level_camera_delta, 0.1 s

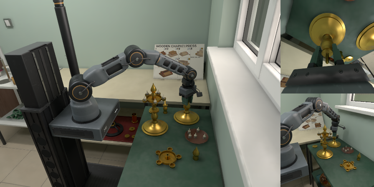R 247 634 1055, 0 100 0, -79 0 -61, 30. Base. Camera 757, -3 47 88, 100 6 0

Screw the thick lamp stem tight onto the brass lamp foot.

R499500499500548500493
